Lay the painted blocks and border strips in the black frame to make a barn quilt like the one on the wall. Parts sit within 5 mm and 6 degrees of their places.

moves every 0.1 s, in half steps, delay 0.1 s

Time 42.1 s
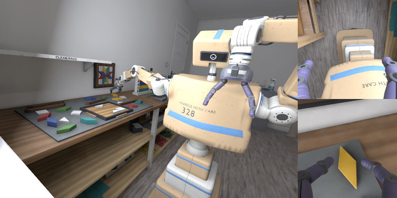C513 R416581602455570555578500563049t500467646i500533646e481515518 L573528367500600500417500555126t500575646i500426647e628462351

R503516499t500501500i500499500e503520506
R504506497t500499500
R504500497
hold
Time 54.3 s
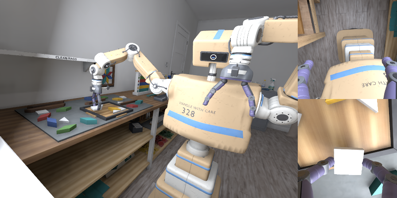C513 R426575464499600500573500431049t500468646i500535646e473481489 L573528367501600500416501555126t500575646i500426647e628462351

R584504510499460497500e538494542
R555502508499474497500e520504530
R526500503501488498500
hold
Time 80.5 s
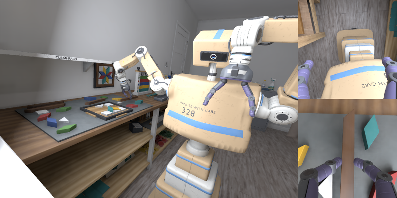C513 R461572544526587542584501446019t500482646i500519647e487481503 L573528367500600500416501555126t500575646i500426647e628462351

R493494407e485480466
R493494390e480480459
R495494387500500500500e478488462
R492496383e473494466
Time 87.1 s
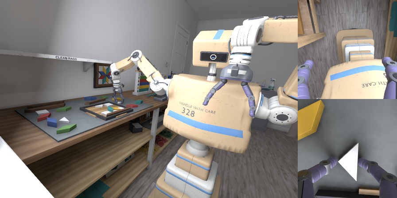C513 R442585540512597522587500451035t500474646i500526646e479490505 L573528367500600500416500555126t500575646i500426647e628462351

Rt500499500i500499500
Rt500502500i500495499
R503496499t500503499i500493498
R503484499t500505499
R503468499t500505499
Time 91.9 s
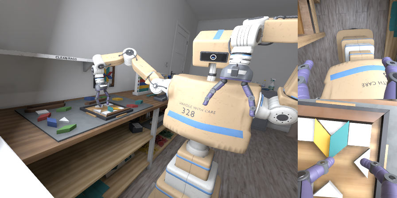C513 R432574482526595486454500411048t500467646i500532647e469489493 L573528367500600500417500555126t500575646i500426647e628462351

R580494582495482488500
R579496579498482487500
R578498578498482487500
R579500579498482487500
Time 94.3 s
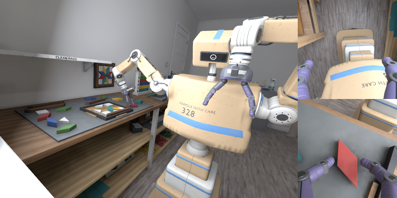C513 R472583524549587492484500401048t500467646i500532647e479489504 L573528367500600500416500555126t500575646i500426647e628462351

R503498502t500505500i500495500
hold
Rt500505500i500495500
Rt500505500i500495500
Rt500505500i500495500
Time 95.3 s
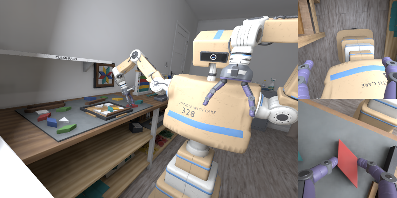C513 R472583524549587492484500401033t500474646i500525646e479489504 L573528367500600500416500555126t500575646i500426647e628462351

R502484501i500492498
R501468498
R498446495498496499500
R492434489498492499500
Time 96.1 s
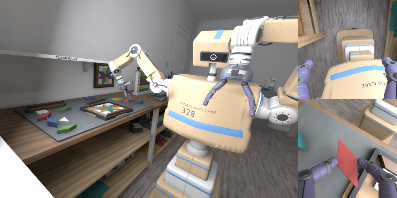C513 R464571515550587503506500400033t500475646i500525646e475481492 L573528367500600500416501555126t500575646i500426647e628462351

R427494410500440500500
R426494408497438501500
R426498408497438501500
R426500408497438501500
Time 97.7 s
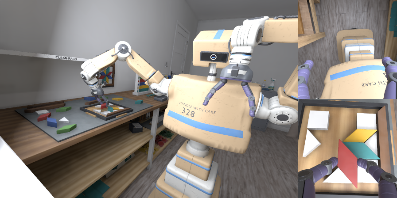C513 R429574475526587543585500448033t500475646i500525646e460485456 L573528367500600500416500555126t500575646i500426647e628462351

R506506501
R506506501
R504514500
R503522499
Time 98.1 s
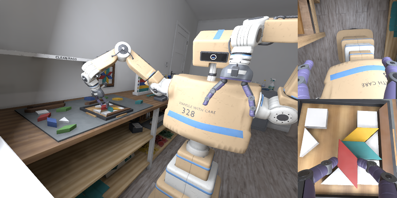C513 R430577475526587542585500448033t500475646i500525646e459486458 L573528367500600500416500555126t500575646i500426647e628462351

R503520499
R504512497
hold
R503498499
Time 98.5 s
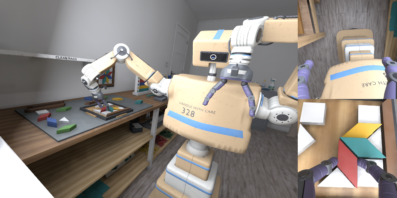C513 R430580475526587543585500448033t500475646i500525646e458488458 L573528367500600500416500555126t500575646i500426647e628462351

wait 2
R502496501t500503499i500496499
Rt500499500i500499500
R502494501t500498500i500502500
R504490500t500496500i500504500
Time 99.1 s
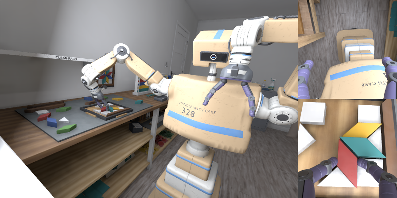C513 R430580475526587542585500448036t500473646i500526646e458488458 L573528367500600500416500555126t500575646i500426647e628462351

R504482500t500494500i500507500
R503474502
R503472506500498500500
R504476514498492499500
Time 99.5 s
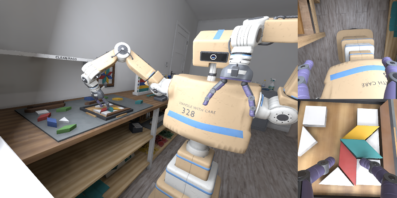C513 R430576475526587542585500448047t500468646i500532646e460486458 L573528367500600500416500555126t500575646i500426647e628462351

R505482532497478501500
R506488554496464503500e521478556
R510492579494448503500e533476588
R511492598492436502500e548478610
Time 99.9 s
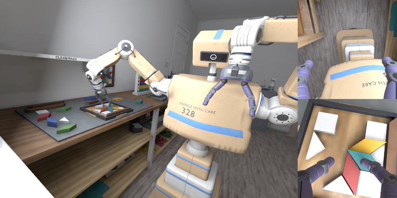C513 R430574486515588544595500470048t500467646i500532646e465481469 L573528367500600500417500555126t500575646i500426647e628462351

R512492605492430502500e559484618
R511494607493428501500e571496623
R510494609493428501500e580506619
R508494608494428499500e588514605
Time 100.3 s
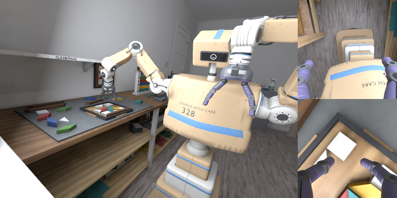C513 R431573507492591540598500520048t500467646i500532646e480479495 L573528367500600500416500555126t500575646i500426647e628462351

R509494606495430497500
R510498609495428497500
R509496611493428496500
R508496608494430494500e560542561
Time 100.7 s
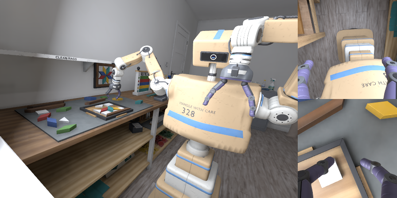C513 R432573529478594527576500564048t500467646i500532646e497482509 L573528367500600500416500555126t500575646i500426647e628462351

R507496610496428495500e540552555
R508502608497428494500
R506504607498430492500
R504506603499432493500
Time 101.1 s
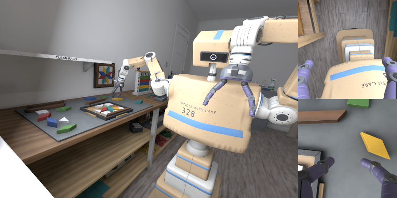C513 R433574551473596510536500593048t500467646i500532646e500491517 L573528367500600500416500555126t500575646i500426647e628462351

R503504589500442496500e441534499
R505504569502454497500e448536498
R505500540502474497500e469524498
Re490512501
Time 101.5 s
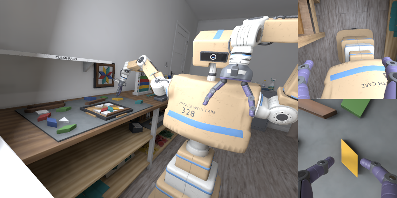C513 R433576565475597501503500600048t500467646i500532646e490498517 L573528367500600500417500555126t500575646i500426647e628462351

hold
hold
R503502499501500503500
R501508498
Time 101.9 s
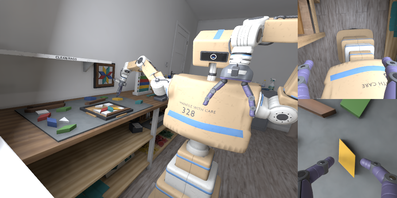C513 R433576565474597501503500600048t500467646i500532646e490498517 L573528367500600500417500555126t500575646i500426647e628462351

R501522498
R503534499
R503532499e494512503
R503520499e492504498
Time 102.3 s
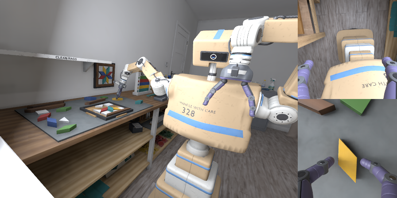C513 R433582565474597501503500600048t500467646i500532646e490500518 L573528367500600500416500555126t500575646i500426647e628462351

Re494504499
R503500499
hold
hold
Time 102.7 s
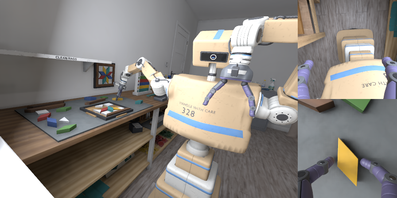C513 R433584565474597501503500600048t500467646i500532646e490500518 L573528367500600500416500555126t500575646i500426647e628462351

Rt500505500i500495500
hold
Rt500505500
Rt500505500i500495500
Rt500505500i500495500
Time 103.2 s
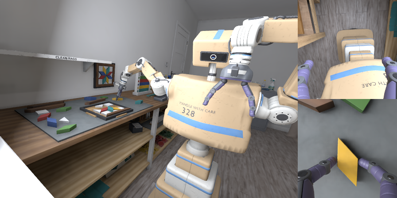C513 R433584565474597501503500600039t500472646i500528646e490500518 L573528367500600500416500555126t500575646i500426647e628462351

Rt500505500
Rt500502499
Rt500505498i500492498
R503496499
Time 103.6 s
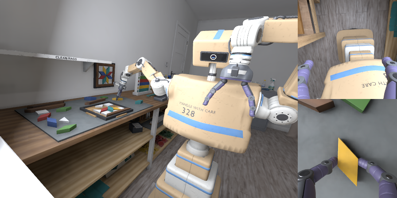C513 R433584565474597501503500600034t500475646i500526647e490500518 L573528367500600500416500555126t500575646i500426647e628462351

R503484499t500506499i500490498
R501466498
R500442496500502500500
R499428486500504500500
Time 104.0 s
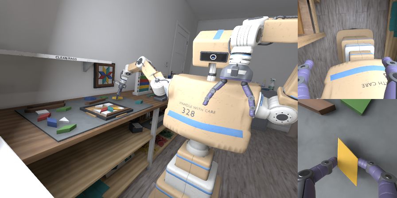C513 R433578565474597501503500600033t500475646i500525647e490497516 L573528367500600500416501555126t500575646i500426647e628462351

R497444464500508500500
R493476439500512500500
R487492413499516502500
R483494392499520502500
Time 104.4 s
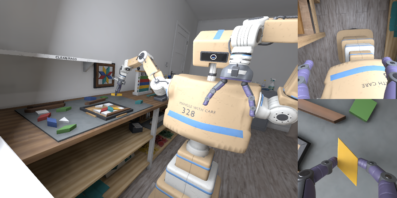C513 R431571553474596504512499599033t500475646i500525647e493486511 L573528367500600500416501555126t500575646i500426647e628462351

R482494384500522500500
R481494384498522499500
R482496384498522499500
R482498382497522501500e490480474
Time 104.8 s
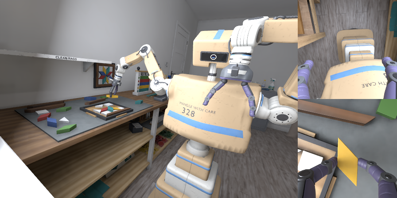C513 R427571529475596508527499596033t500475646i500525647e494478503 L573528367500600500417501555126t500575646i500426647e628462351

R482498384497522501500e482486474
R481498386497524501500e475490472
R481504384498524499500e464504482
R483506387500522500500e458522497
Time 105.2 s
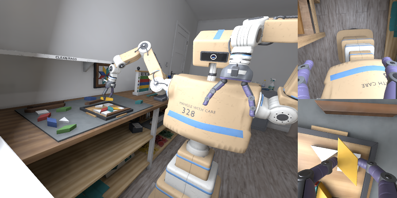C513 R422571505477596512543499590033t500475646i500525647e489475498 L573528367500600500416501555126t500575646i500426647e628462351

R485506404500518500500e456532505
R490504428497514501500e462526499
R496502459497508501500e475514495
hold
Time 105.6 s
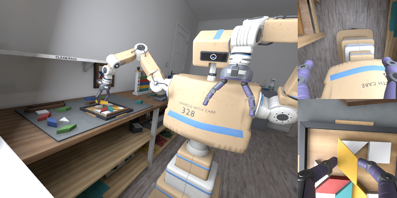C513 R420573489478596514552500585033t500475646i500525647e482480498 L573528367500600500417500555126t500575646i500426647e628462351

hold
hold
R502518501
R503536499499500497500
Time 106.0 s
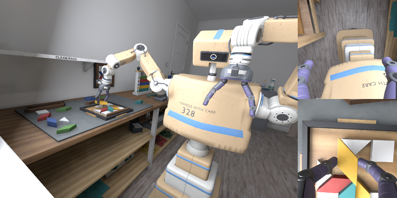C513 R420574489478596514552500585033t500475646i500525647e481481498 L573528367500600500416500555126t500575646i500426647e628462351

R504534500
R503518499500500500500
R504512500
R503512504
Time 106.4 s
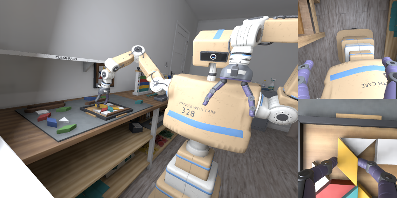C513 R420580489479597514552499585033t500475646i500525647e479483499 L573528367500600500416500555126t500575646i500426647e628462351

hold
R502500501
hold
hold
Rt500504499i500494498
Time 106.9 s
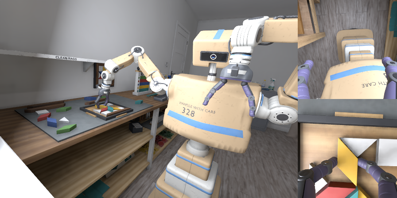C513 R420581489479597514552499585033t500475646i500525647e478484499 L573528367500600500417500555126t500575646i500426647e628462351

R502494501t500501500i500498500
Rt500499500i500501500
R502490501t500497500i500503500
R502482501t500495500i500505500
R503474499
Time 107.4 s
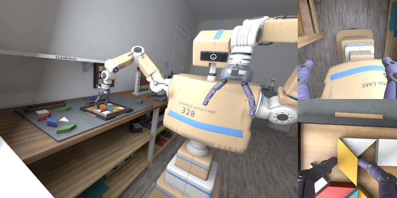C513 R420581490479597514552499585038t500473646i500527647e479483499 L573528367500600500416500555126t500575646i500426647e628462351

R506466494i500502500
R508462486500496500500
R513472461500492500500e504492493
R519486437500486500500e492506498
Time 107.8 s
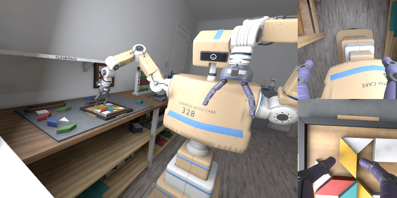C513 R421574487478597514551499586044t500469646i500530647e481480497 L573528367500600500417500555126t500575646i500426647e628462351

R526494409500480500500e483508490
R532494390500478500500
R537494378500476500500
R536494376498474499500
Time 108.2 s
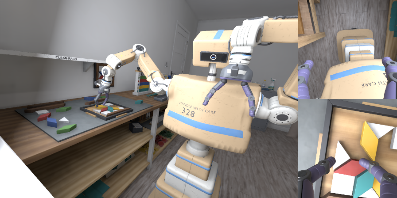C513 R426573467476597511538499592044t500469646i500530647e477480492 L573528367500600500416501555126t500575646i500426647e628462352

R535494377498474499500
R536496380498474499500e460502441
R537496378498474499500e463500431
R535496377497474501500e464502425
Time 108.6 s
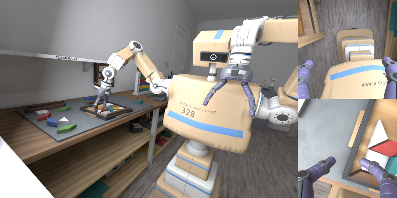C513 R433573442475597507520499598044t500469646i500530647e470479479 L573528367500600500416501555126t500575646i500426647e628462352

R536496376497474501500e464508418
R535498377498474499500e468514415
R536500376498474499500e471520408
R536500376498474499500e478522405
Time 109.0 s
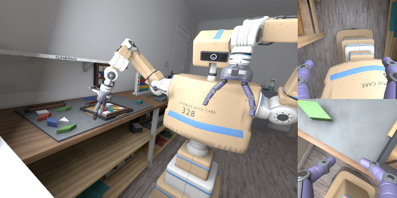C513 R439573416474597502502499600044t500469646i500530647e464481461 L573528367500600500417501555126t500575646i500426647e628462352

R536498376498474499500e486520403
R537498378497474501500e497518404
R531498400497478501500e503518421
R523498423497482501500e502520439
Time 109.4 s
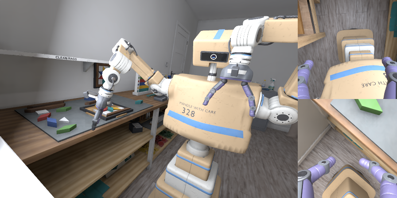C513 R446573391474597497484499599044t500469646i500530647e463484441 L573528367500600500416501555126t500575646i500426647e628462352

R512498459e500514468
R505498487
R503498499498498499500
hold
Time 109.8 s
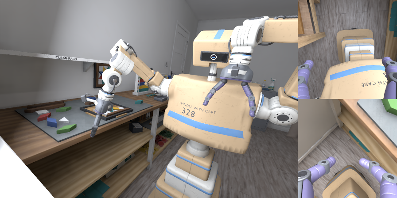C513 R448573383474596495479499598044t500469646i500530647e463486437 L573528367500600500417501555126t500575646i500426647e628462352

R502496501
hold
hold
B502499499
B507498495
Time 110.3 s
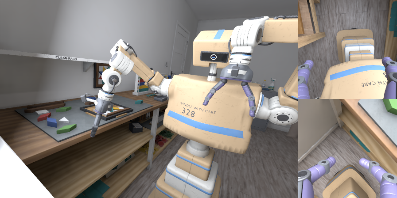C513 R448573383475597494478500598044t500469646i500530647e463486438 L573528367500600500416500555126t500575646i500426647e628462351

B514495489
B521492483
B528488478
B534486473
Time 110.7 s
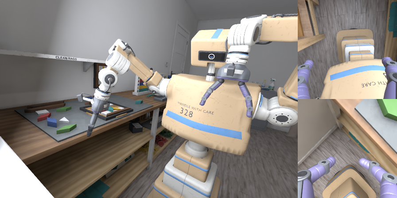C513 R441573384474597495481500598044t500469646i500530647e456486438 L565528363500600500419500558126t500575646i500426647e617462344

B539484469
B544482466
B547481463
B546481463
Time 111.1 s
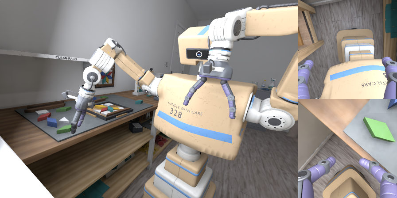C513 R423573387474597498490500600044t500469646i500530647e442486439 L544528355500600500424500565126t500575646i500426647e594462331

B548480462
B547480463
B544482465
B540484468
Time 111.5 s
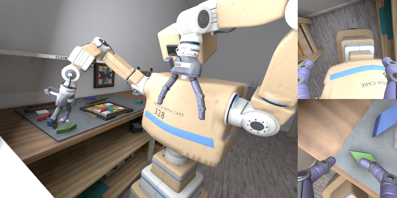C513 R402573393474597500501500600044t500469646i500530647e427486443 L518528348500600500432500573126t500575646i500426647e566462319

B536486472
B531487476
B524490480
B517493486
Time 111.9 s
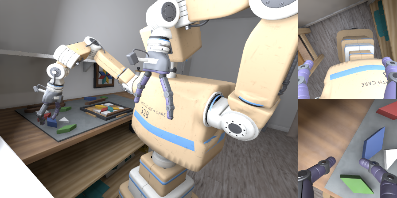C513 R387573399474597502509500600044t500469646i500530647e417486447 L500528345500600500438500578126t500575646i500426647e547462313

B509497493
hold
hold
hold
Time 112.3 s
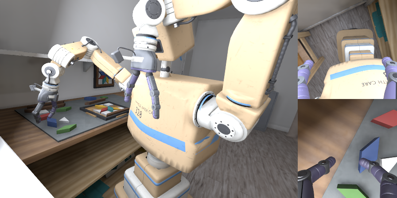C513 R384573400474597503511500599044t500469646i500530647e415486447 L496528344500600500439500579126t500575646i500426647e543462312

hold
R485498519501506503500t500495500i500505500
R467494541501514507500t500490500i500510500
R450494564501522510500
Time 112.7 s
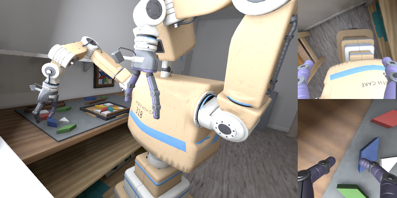C513 R381573403473596504514500599048t500467647i500532647e415486449 L496528344500600500439500579126t500575646i500426647e543462312

R441494577504528514500
R434496584506530515500
R433498582506528515500e491518527
R433498582506528515500
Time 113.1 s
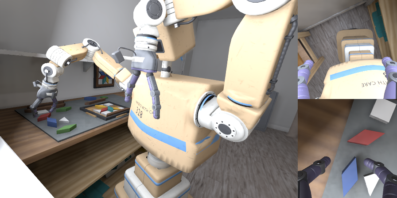C513 R369573419467594512532500595063t500460646i500540647e414489456 L496528344500600500439500579126t500575646i500426647e543462312

R432502583506530515500
R432510583507530516500
R434518580508528514500
R446520568508524511500
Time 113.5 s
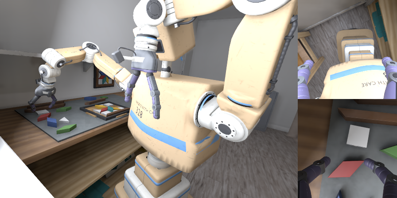C513 R354575436462590523551500586063t500460646i500540647e412493458 L496528344500600500439500579126t500575646i500426647e543462312

R460518551507518508500
R478510527503510506500
R495500509
hold
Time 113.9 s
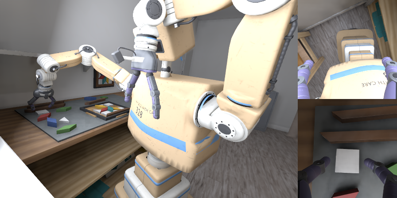C513 R346578445461587530560500580063t500460646i500540647e410496458 L496528344500600500439500579126t500575646i500426647e543462312

L504498500
R503498499
R503506499502500501500
R503516499
